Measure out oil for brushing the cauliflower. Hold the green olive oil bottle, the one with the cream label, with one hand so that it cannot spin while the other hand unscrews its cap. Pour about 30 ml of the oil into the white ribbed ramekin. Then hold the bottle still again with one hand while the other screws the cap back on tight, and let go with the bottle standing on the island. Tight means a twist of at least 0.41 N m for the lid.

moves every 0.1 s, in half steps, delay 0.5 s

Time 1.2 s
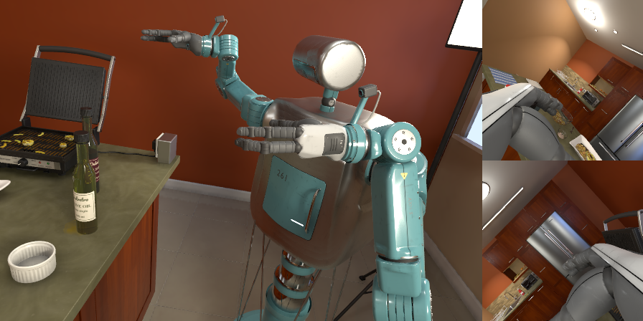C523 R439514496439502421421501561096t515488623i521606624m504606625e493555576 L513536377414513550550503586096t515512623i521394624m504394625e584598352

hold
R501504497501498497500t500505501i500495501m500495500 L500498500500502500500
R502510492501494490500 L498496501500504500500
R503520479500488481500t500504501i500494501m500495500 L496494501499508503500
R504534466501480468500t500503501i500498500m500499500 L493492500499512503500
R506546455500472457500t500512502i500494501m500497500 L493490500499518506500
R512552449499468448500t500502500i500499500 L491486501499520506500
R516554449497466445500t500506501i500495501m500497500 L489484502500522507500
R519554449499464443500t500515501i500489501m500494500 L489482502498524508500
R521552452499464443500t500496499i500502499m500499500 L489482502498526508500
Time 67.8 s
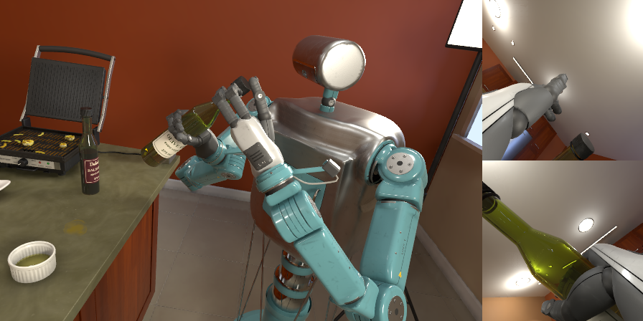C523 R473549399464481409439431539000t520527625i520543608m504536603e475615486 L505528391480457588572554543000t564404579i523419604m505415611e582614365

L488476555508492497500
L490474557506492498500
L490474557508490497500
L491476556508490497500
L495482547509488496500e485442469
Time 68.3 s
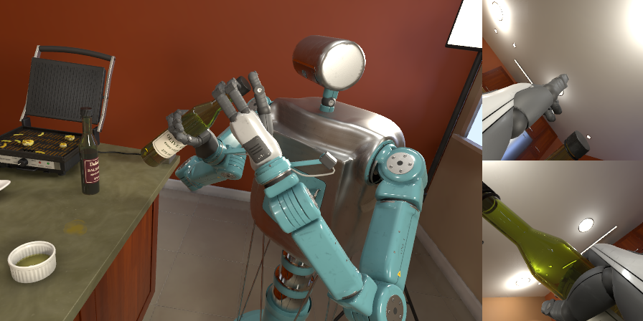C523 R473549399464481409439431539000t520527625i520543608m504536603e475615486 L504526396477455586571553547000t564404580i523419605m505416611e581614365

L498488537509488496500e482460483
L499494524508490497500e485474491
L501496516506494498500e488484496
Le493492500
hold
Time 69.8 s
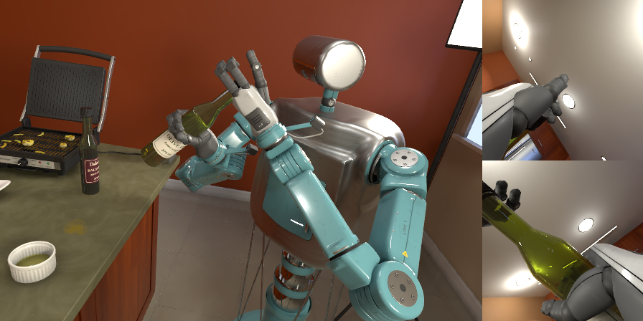C523 R473549399464481409439431539000t520527625i520543608m504536603e475616486 L501518415464446576565544562000t564404580i523427601m505425607e576595353

Lm501507488
Lm500507488
Li500502498m500500499
Lt498499500i500504497m500501497
Lt497498500i500505495m500502496
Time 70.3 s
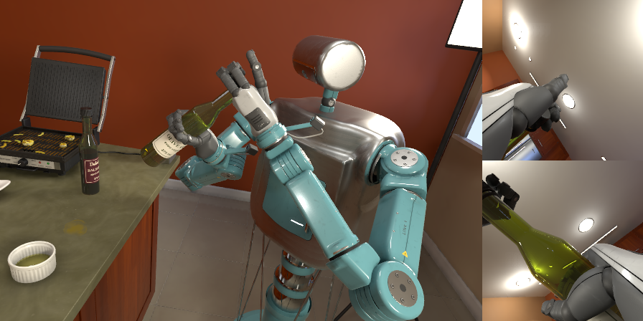C523 R473549399464481409439431539000t520527625i520543608m504536603e475616486 L501518415464446576565544562000t564404580i522437594m504442590e576595353

Lt495498499i500506494m500502494
Lt495498499i500507492m500502492
Lt496498499i500506492m500502492
Lt496498499i500505493m500502492
Li500504493m500502492
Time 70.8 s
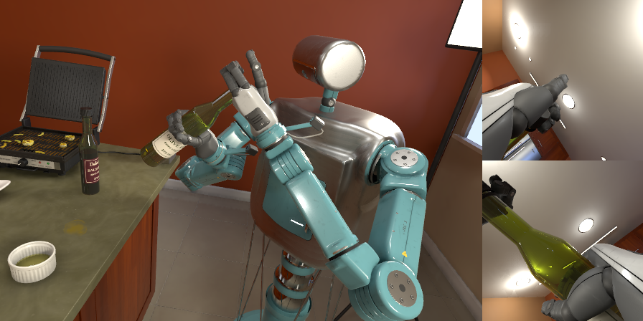C523 R473549399464480409439431539000t520526625i520543608m504536603e475616486 L501518415464446576565544562000t563404580i522437594m505447583e576595354

Li500503493m500502492
Lt498500500i500503493m500502492
Li500503493m500502492
Lt499500500i500503493m500502492
Li500503493m500502491
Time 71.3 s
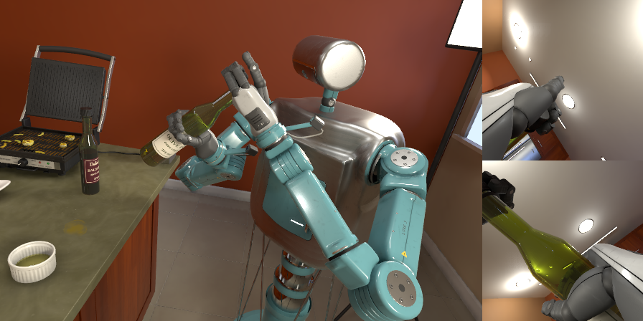C523 R473549399464480409440431539000t519526625i520543608m504536603e475616486 L501518415464445576565544562000t557401578i522446583m505450580e575595354

Li500503492
hold
Lm500501491
R500498500504498495500 Li500502492
Lm500501491
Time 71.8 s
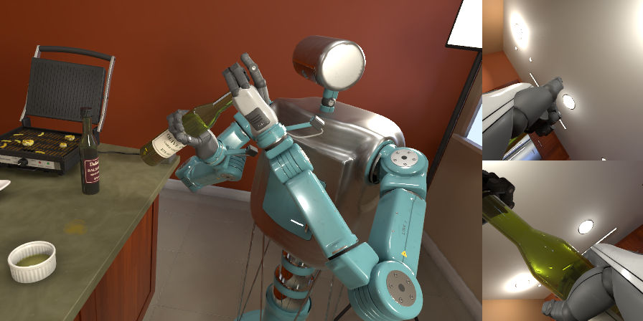C523 R473549399463479409440430540000t519526625i520543608m504536603e475616486 L501518415464445575565543563000t554400578i522449580m505453578e575595354

hold
Li500502492m500501491
L501502502496504501500
L503502501492506503500m500501491
L504504502489508502500
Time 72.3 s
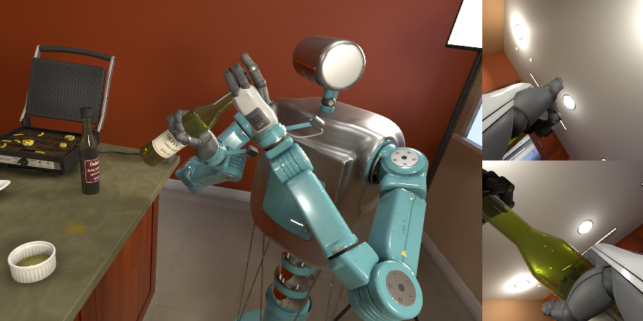C523 R473549399463479409440431540000t519526625i520543608m504536603e475616486 L501518415463445575565543563000t554400578i522451579m505454577e575595354

L506504501488512503500
L507506503486514504500
L508506502483518504500
L508506502481520503500
L508508502477522505500
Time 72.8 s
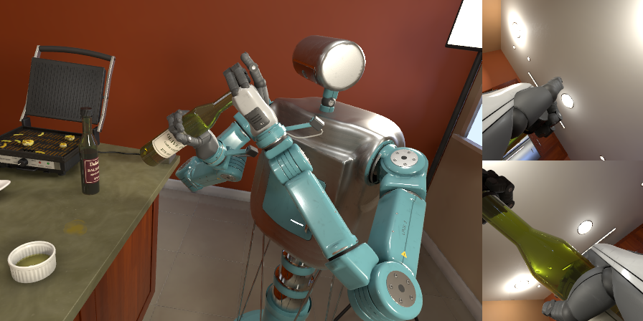C523 R473549399463479410440431541000t518526625i520543608m504536603e475616486 L501518415465446577565545561000t554400578i522452579m505454577e575595354

L510510501476524506500
L510512501473526506500i500502491
L512512500473528506500
L511510498473528506500
L511510498474528508500
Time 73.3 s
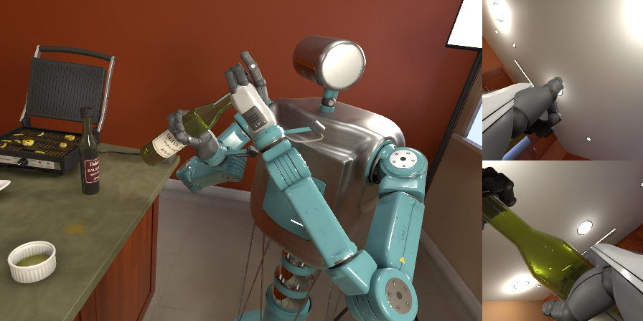C523 R473549399462479410441431541000t518526625i520543608m504536603e475616486 L503519416477455586571553547000t554400578i522452579m505454577e576600356

L509508496478522507500
L508506497484516505500
hold
hold
hold
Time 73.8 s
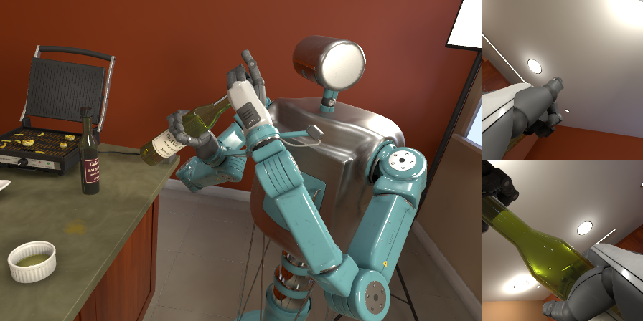C523 R473549399462479410441431541000t518526625i520543608m504536603e475616486 L506522416499473596575564519000t554400578i522453578m505454578e570607364

L502502499494506502500
L503504498489508502500
L503504498486512504500
L505506497483514504500i501501491
L503504498488512503500
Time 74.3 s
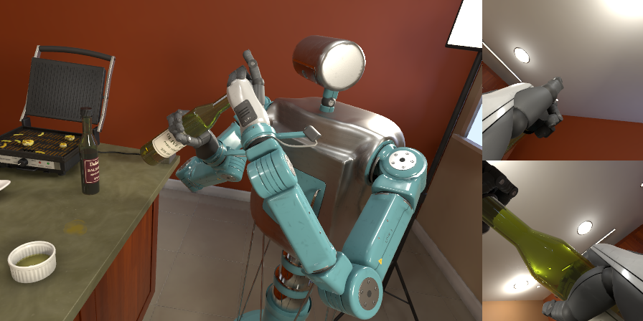C523 R473549399462479410441431541000t518526625i520543608m504536603e475616486 L507523416508480598574567508000t554400578i522453578m505455577e567605365

L503504498489510502500m500501490
hold
hold
hold
Li500502494m500501494
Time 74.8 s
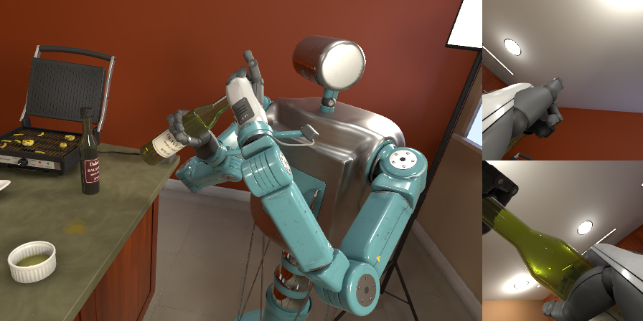C523 R473549399462479410441431541000t518526625i520543608m504536603e475616486 L508524415516488598573569497000t554400578i522453578m505455577e565603365

Lt502501500i500499501m500499502
Lt506502501i500484518m500483523
Lt509504502i501473523m500467530
Lt508503502i501473519m500469524
L501498502500500500500m500482510
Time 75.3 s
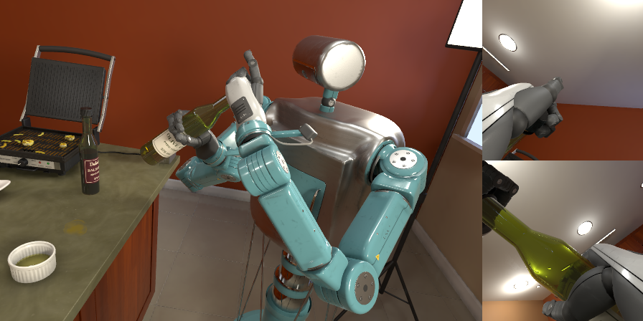C523 R473549399462479410441431541000t518527625i520543608m504536603e475616486 L509525415518490598572569494000t554400578i522453578m505455578e563602365

Li500490503m500489503
Li500495501
hold
L503498501
L509492499
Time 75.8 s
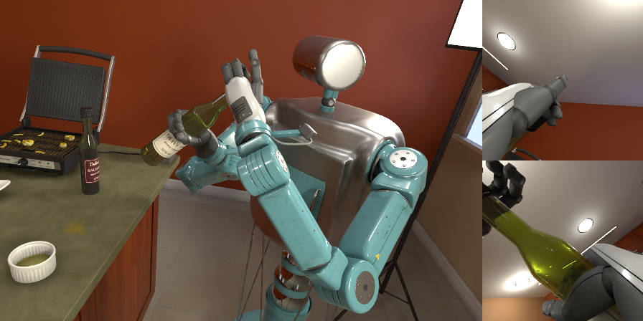C523 R473549399464480409439431539000t519527625i520543608m504536603e475616486 L509525415519491598572569492000t564404580i523426603m505424609e563601364

L518482495
L537464488
R500500500 L552452478
R492504503501502497500 L562458464
R483510507499504496500 L562472452
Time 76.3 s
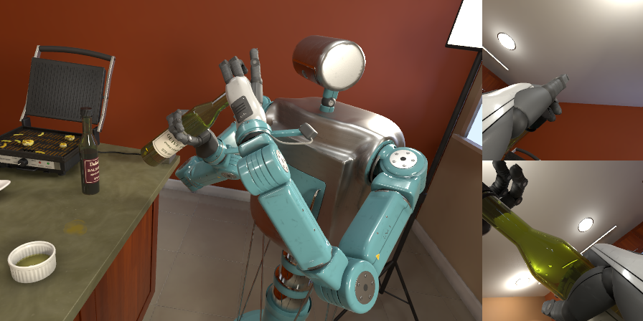C523 R473549399464481409439431539000t519527625i520543608m504536603e475616486 L509525415519491598572569492000t564404580i523420605m505416611e563601364

R463522512496506491500 L552486452e526504488
R445532519495508484500 L540494459
R430542524491510479500 L526498474
R422548527489512476500 L515500483
R419550529489514476500 L509500492
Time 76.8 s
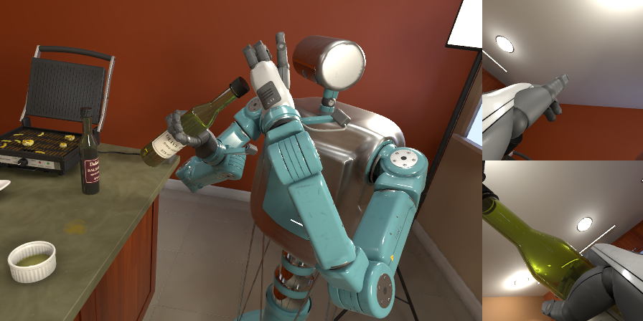C523 R472550400463481409438432540000t520527625i520543608m504536602e475616486 L521516409519491598572569492000t564404580i523420605m505416611e568597359

R417550530489514476500e505508526
R417550530489514476500e503506522
R418550528488512474500e502506518
R419550527490512473500e504506514
R419550529491514475500e502504511
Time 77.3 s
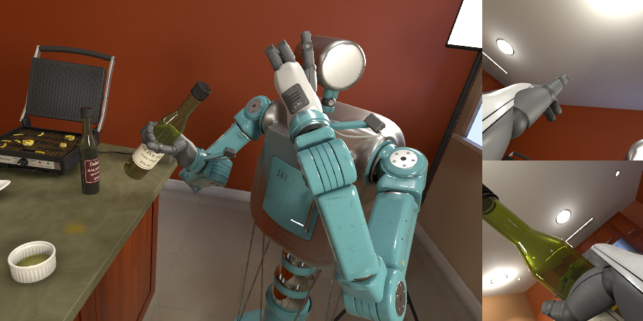C523 R455560406452481414432446550000t520527625i520543608m504536602e476619493 L528514401519491598572569493000t564404580i523420605m505416611e573598356

R419550529489514476500e501502509
R419548529489514476500
R420548528489512476500
R422554527491512475500
R428558526492512477500
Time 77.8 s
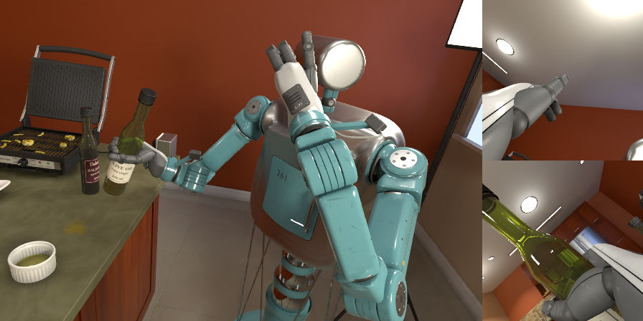C523 R433574413439483422429468563000t520527625i520543608m504536602e478622499 L529514401519491598572569492000t564404580i523420605m505416611e573598356

R438560522492510481500
R455562515495508484500
R471564510497504488500e504504502
R488558503498502494500e506506506
R497552502e508506504
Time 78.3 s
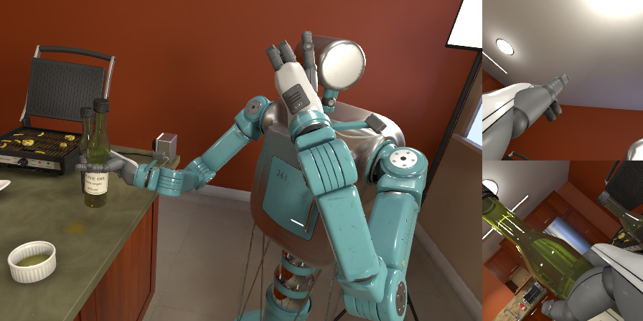C523 R411588421428489431432490573000t519527625i520543608m504536602e478622500 L529514401519491598572569492000t564404580i523420605m505416611e573598356

R502542499
R502532499
R500520500
R500512500
hold
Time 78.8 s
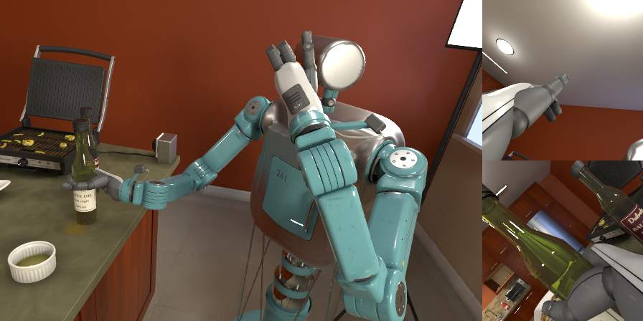C523 R402604424424493435435500576000t519527625i520543608m504536602e479623501 L528514401519491598572569492000t564404580i523420605m505416611e573598356

hold
hold
Rt499506499i499503506m500502506
Rt495476499i497521511m502519515
Rt493465498i497522510m502519515
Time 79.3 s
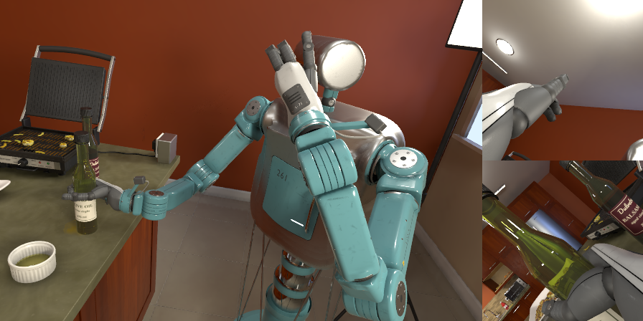C523 R402611424424493435435499576000t519527625i520543608m504536602e481624501 L529514401519491598572569492000t564404580i523420605m505416611e573598356

Rt492461495i496524507m502522513
R500502500498500501500t495474495i498525504m501524510
Rt498493499i500519503m500525508 L500498500
Rt500505502i502511503m499525505
Rt500508503i502505503m499523501
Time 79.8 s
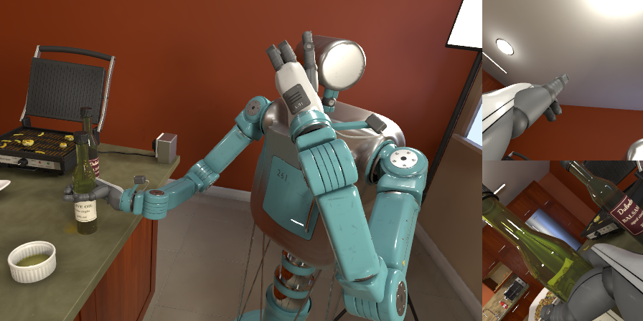C523 R402611424424494435435500576022t517515625i519556617m505547613e481624501 L529514401519491598572569492000t564404580i523420605m505416611e573598356

Rt500506502i502504502m499521498
Ri501507501
Ri501508500
Rt500501500i501508499
Ri501507499
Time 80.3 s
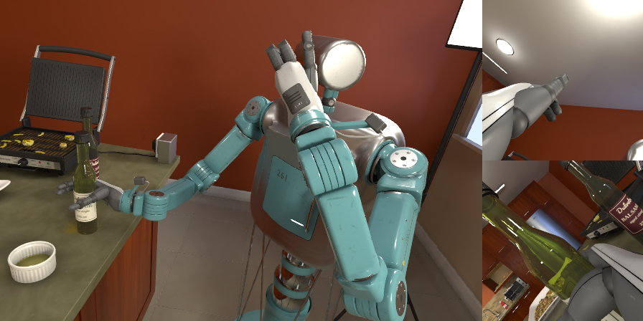C523 R402611424424493435435500576082t511488623i519587625m505584628e481625501 L529514401519491598572569492000t564404580i523420605m505416611e573598356

R502500503
R508500509
R518502517
R532504527
R543502536
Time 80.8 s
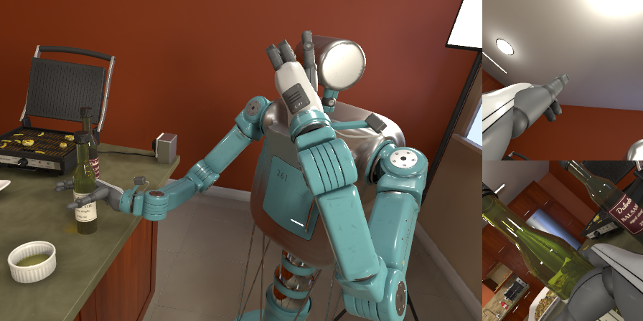C523 R402611424424493435435500576091t511493624i521598625m504601625e481625501 L529514401519491598572569492000t564404580i523420605m505416611e573598356

R553502544
R555496548e520510556
R557490546e517506556
R554480546
R553472544
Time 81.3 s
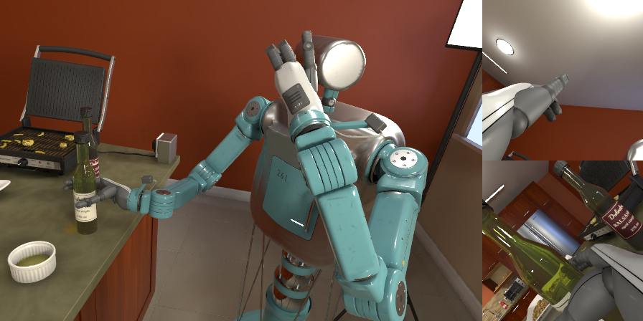C523 R407612429424493435435500576093t511493624i521601625m504601625e483626505 L529514401519491598572569492000t564404580i523420605m505416611e573598356

R548470540
R538476532
R527482523
R517488515
R508494509
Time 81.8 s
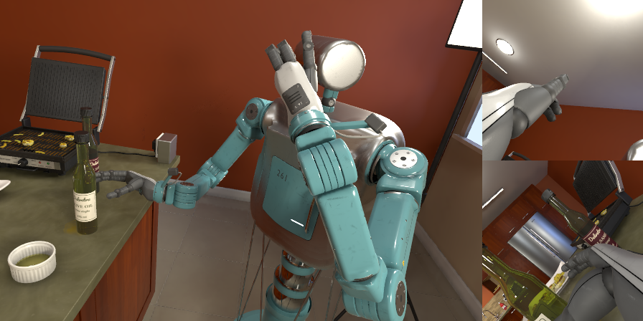C523 R422609441424494435435500576093t511493624i521601625m504601625e489629519 L529514401519491598572569492000t564404580i523420605m505416611e573598356

hold
R500498500
hold
hold
hold
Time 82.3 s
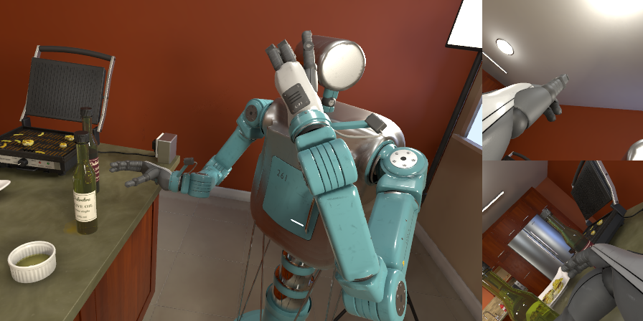C523 R430604448424493435435500576093t511493624i521601625m504601625e492629526 L529514401519491598572569492000t564404580i523420605m505416611e573598356

hold
hold
hold
hold
hold
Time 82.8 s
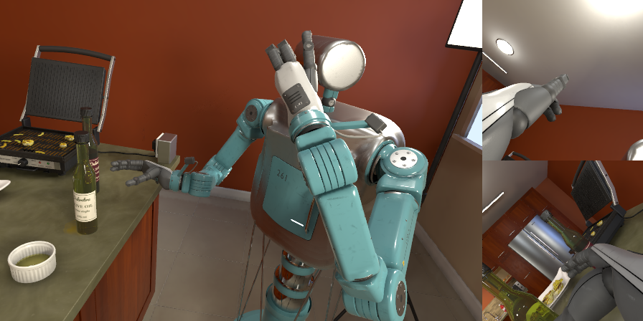C523 R430603448424493435435500576093t511493624i521601625m504601625e492629526 L529514401519491598572569492000t564404580i523420605m505416611e573598356

hold
hold
hold
hold
hold
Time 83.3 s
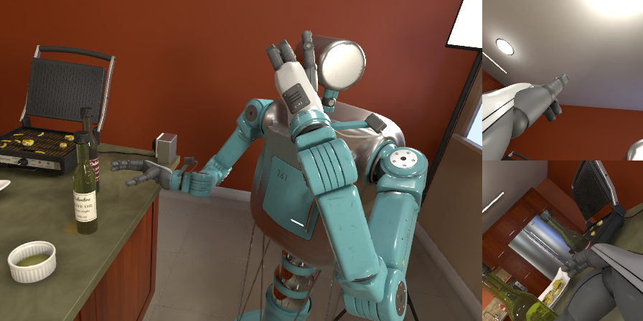C523 R430603448424493435435500576093t511493624i521601625m504601625e492629526 L529514401519491598572569492000t564404580i523420605m505416611e573598356

hold
hold
hold
hold
hold
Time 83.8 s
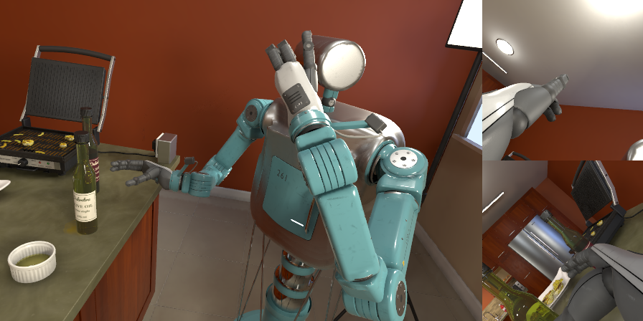C523 R430603448424493435435500576093t511493624i521601625m504601625e492629526 L529514401519491598572569492000t564404580i523420605m505416611e573598356

done
